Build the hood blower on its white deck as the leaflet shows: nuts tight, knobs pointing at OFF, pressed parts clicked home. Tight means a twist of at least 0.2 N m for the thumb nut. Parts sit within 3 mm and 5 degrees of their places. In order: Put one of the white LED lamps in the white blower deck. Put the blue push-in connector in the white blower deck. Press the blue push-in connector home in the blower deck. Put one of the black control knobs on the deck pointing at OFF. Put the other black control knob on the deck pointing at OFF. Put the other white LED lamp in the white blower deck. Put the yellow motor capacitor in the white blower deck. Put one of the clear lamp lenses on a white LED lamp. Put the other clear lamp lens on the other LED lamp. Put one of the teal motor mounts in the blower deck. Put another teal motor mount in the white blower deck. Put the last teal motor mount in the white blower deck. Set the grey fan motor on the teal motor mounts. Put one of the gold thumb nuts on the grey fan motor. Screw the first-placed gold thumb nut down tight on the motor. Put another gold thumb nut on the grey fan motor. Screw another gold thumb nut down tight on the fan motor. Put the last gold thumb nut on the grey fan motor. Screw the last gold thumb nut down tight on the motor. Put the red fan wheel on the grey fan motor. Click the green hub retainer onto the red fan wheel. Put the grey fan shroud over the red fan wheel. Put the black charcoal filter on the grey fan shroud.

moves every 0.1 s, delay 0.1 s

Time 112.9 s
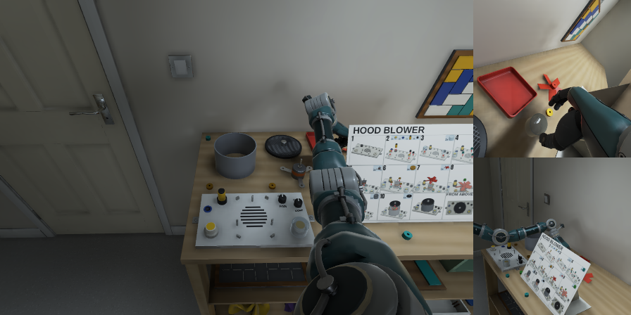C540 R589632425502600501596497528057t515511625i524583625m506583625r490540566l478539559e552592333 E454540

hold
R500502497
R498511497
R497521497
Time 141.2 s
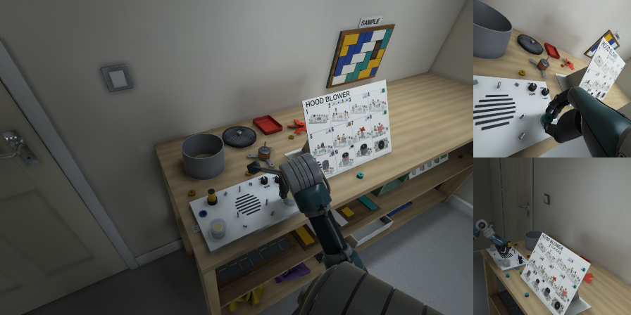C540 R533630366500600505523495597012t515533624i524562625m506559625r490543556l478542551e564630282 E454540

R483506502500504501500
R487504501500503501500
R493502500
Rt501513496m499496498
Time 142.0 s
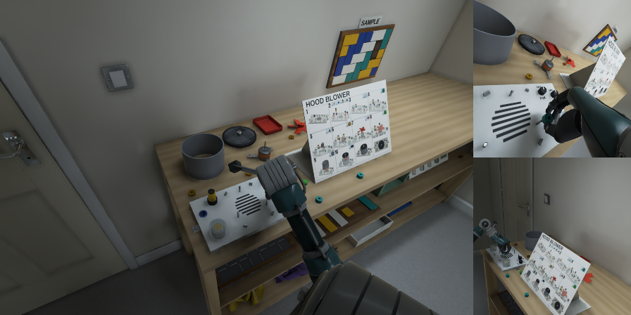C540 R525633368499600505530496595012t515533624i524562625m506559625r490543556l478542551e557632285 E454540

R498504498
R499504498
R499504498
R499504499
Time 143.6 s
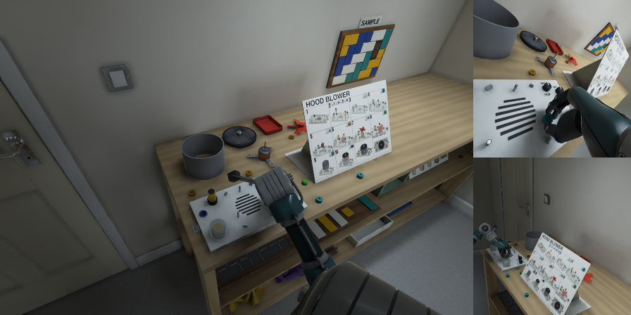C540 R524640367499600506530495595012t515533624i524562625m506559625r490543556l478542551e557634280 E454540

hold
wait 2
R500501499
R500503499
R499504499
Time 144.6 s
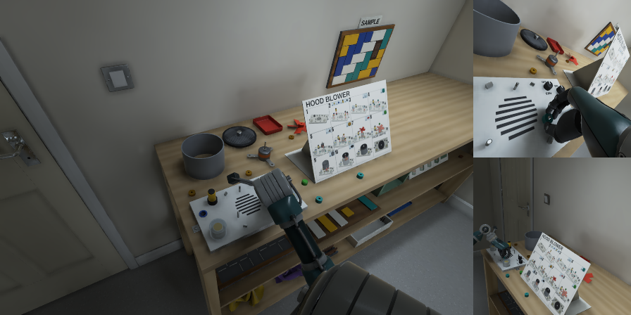C540 R524643367500600506530494595012t515533624i524562625m506559625r490543556l478542551e557634279 E454540

R500505498
R500505498
R500504499
R500504499
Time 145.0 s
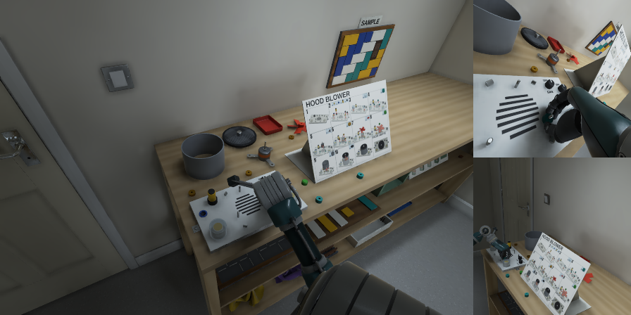C540 R524645367500600506530494595012t515533624i524562625m506559624r490543556l478542551e557634278 E454540

R500506499499500500500
R500507499
hold
R500500500500500500500m500498499
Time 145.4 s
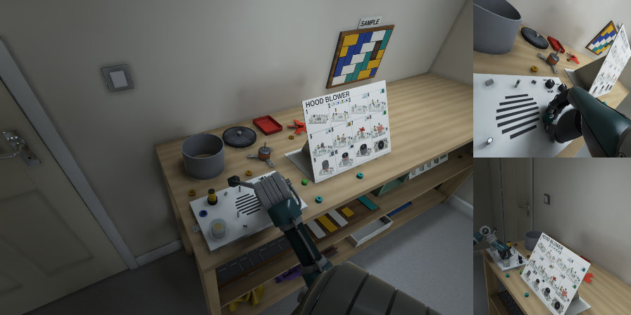C540 R524645368499600506530494595012t514533624i524562625m506559624r490543556l478542551e557634278 E454540

hold
R499501499
hold
hold
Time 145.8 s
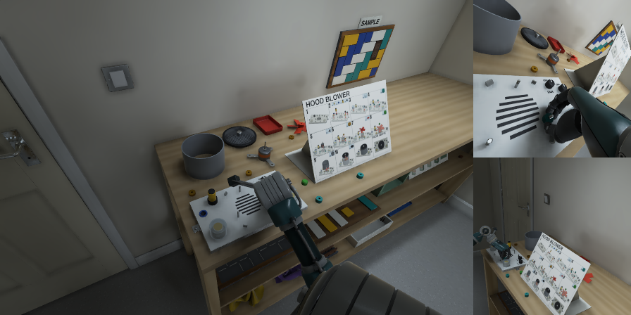C540 R524645368499600506530494595012t514533624i524562625m506559624r490543556l478542551e557634278 E454540

hold
R499499499
hold
R500500499
hold
Rt502510498i499493498m500498500
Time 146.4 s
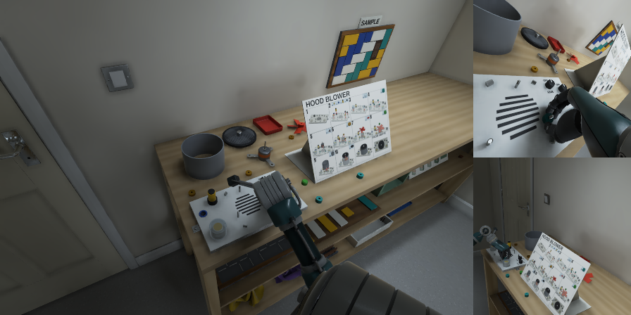C540 R524645367499600506530495595012t514533624i524562625m506559624r490543556l478542551e557634278 E454540

Rt501504499i500497499m500499500
Rt500499500i500501500m500501500
Rt500499500
Rt500498500i499502500m500502500
Rt500498500i500502500m500503500
Rt500495500i500504500m500505500r500499501l500500501
Rt501494500m500505500r500497503l501498503
Rt501494500r500498506l500499503
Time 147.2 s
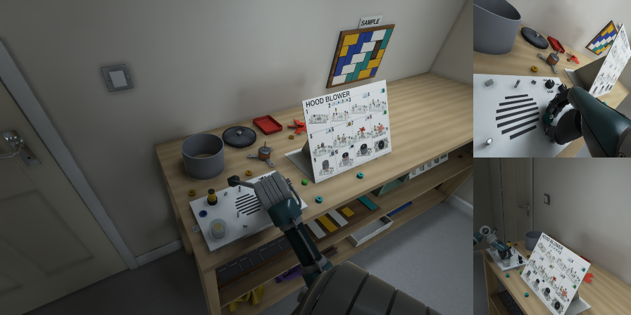C540 R524645367499600506530495595021t514529624i524566625m506564625r490542557l478542552e557634277 E454540

Rt501495500m501503501r500500505l501498505
Rr500500503l500499503
Rr500500502
Rr500500502l500500502
Rt501500501r500500502
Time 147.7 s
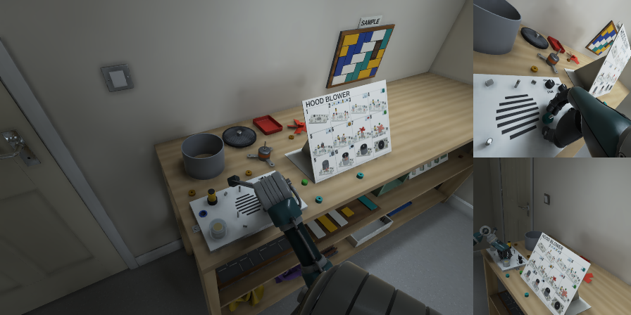C540 R524645367499600506530495595029t515524624i524568625m507568625r490541563l478539557e557634277 E454540

Rr500500502
R499498499t501501501r500500502l501500502
R499485499
R502470499t500499500i499502500m500502500r500499501
R516465505499499500500t499500500
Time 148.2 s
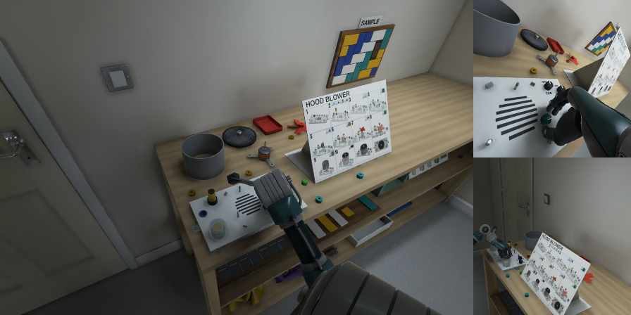C540 R524641367499600506530494595028t516524625i524568625m507568625r490541566l479539560e557634279 E454540

R533469512499497499500m500501500
R544478516500496499500
R549486517500496500500
R550491518500496500500
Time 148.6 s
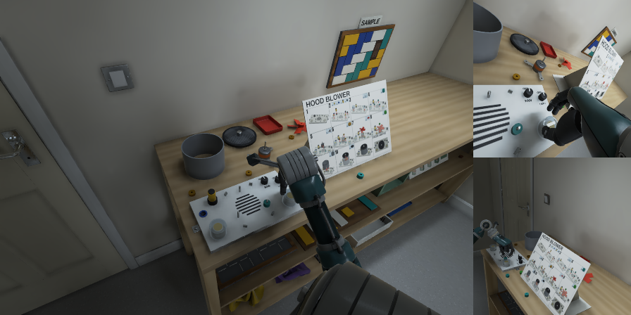C540 R539630373500600505526495596030t515524625i523570625m507569625r490540566l479539560e562630286 E454540

R551494518500496499500
R551496518500496499500e521486503
R551497519500496499500e520485504
R550498519501496499500e517486506
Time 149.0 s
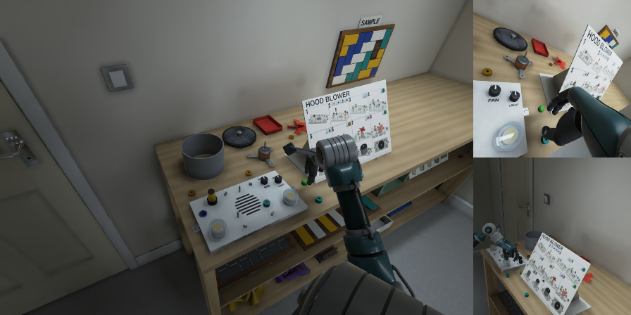C540 R560628382500600504520496598030t515524625i523570625m507569625r490540566l479539560e570625287 E454540

R550500519501495499500
R550501518500495500500
R550503519500496500500
R550506519500496499500
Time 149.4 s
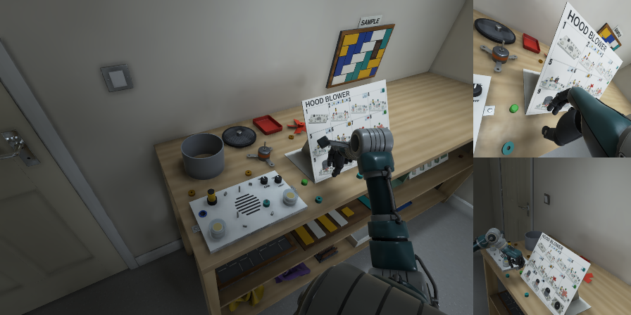C540 R582628391499600504513496599030t515524625i523570625m507569625r490540566l479539560e577618290 E454540

R549509518501496499500
R547512517501496499500
R543514516500497499500
R537514514500498499500
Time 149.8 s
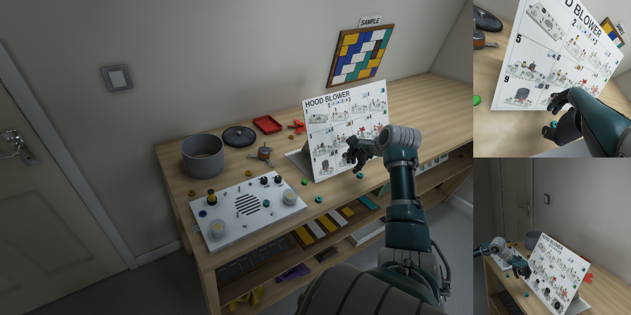C540 R603633399500600504507496600030t515524625i523570625m507569625r490540566l479539560e581611296 E454540

R529513512501498499500
R521510508501498499500
R515507505
R508503502
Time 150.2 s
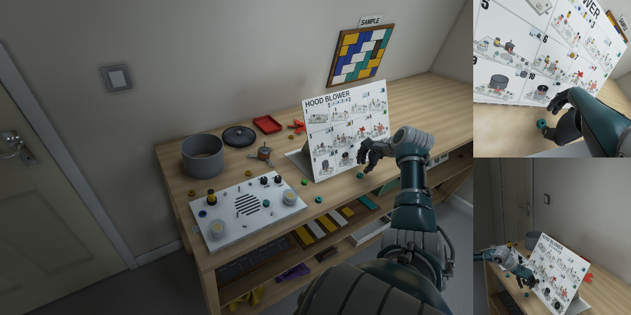C540 R615638404500600504504496600030t515524625i523570625m507569625r490540566l479539560e583604303 E454540

hold
hold
hold
R498509498
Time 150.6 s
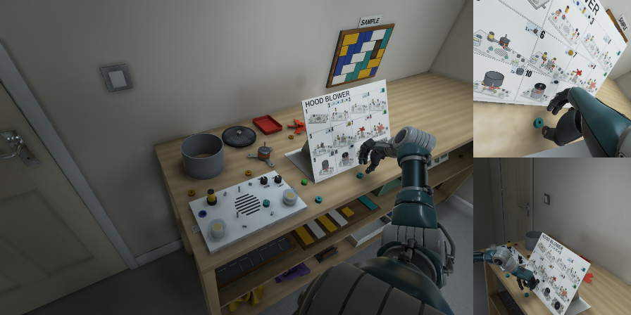C540 R616638404500600504504496600030t515524625i523570625m507569625r490540566l479539560e583602304 E454540

R497519498
R498521498
R498517498
R499512498
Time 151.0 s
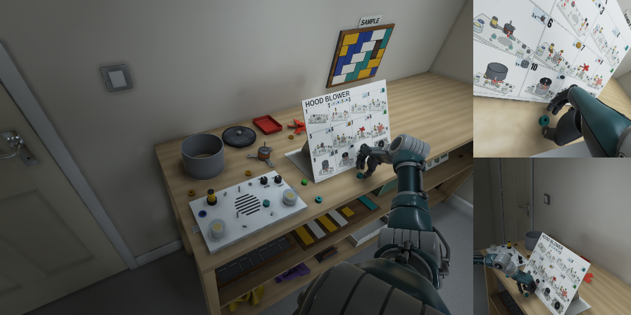C540 R616645404500600504504496600030t515524625i523570625m507569625r490540566l479539560e582604303 E454540

R499508499
R499504499
hold
hold
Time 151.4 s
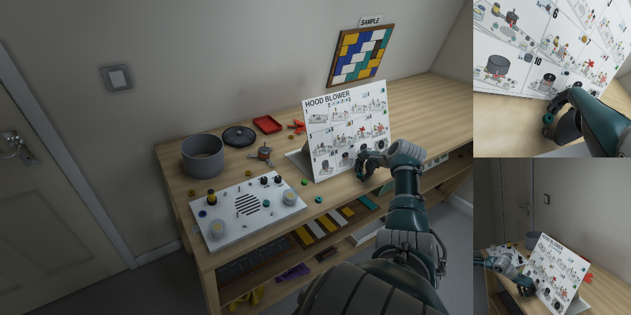C540 R616649404500600504504496600030t515524625i523570625m507569625r490540566l479539560e581605304 E454540

Rt500505500i500497500m500497500
Rt500507500i500491500m500491500
Rt500507500i500489500m500489500
Rt500506500i500494500m500494500
Rt500503499i500499499m500499499
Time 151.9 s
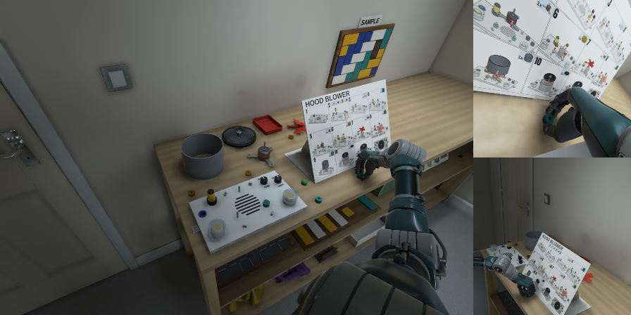C540 R616649404500600504504496600016t515530625i524562626m507561626r490540566l479539560e581605303 E454540

Rt501509497i500498498m500499498r500500499l500500499
Rt502513496i499494498m499496498r500500497l500500497
Rt502515495i499492498m499494497
Rt501513496r500500497l501500497
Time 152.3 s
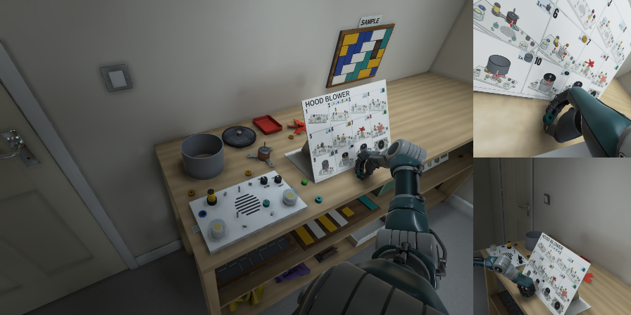C540 R616649404500600504504496600013t515533624i524562625m506561625r490540564l479539558e581605303 E454540

Ri498491497m500494498r500500497l501501498
Rm500495499l501501498
Rr500500497l500500498
hold
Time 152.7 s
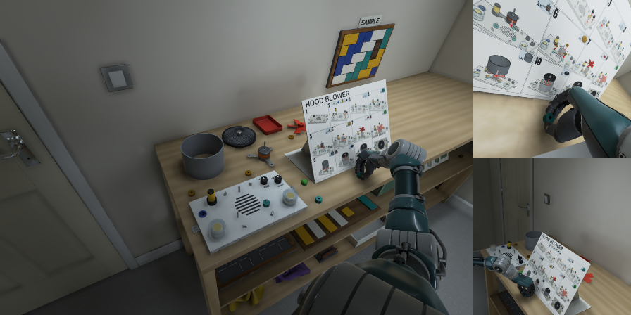C540 R616649404500600504504496600012t515533624i524562625m506559625r490540561l479540555e581605303 E454540

R499496499500499500500r500501497l500500498
R499482499500497500500
R498466498500495500500
R491457495500491500500r499501498l500501498
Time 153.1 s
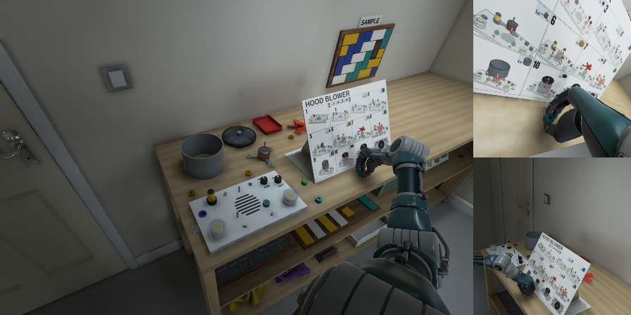C540 R616644404500600504501496600012t515533624i524562625m506559625r490541558l479540553e582604304 E454540

R481458490500486500500
R468471485500484500500
R456486481500483500500i499491497r500502499l500501499
R449496478500482500500
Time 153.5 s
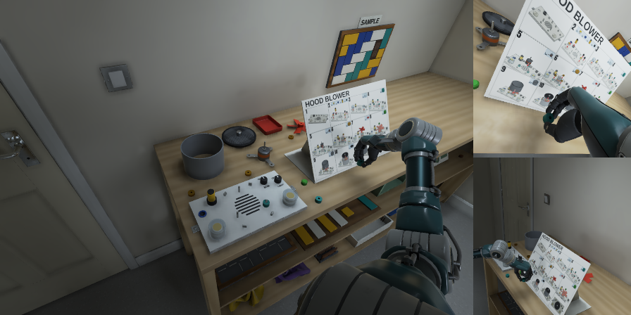C540 R606630400500600504482496598012t515533624i524562625m506559625r490541556l478541551e584603302 E454540

R448499478500482501500
R448501478499482501500
R449501478499481501500
R449501478499481501500
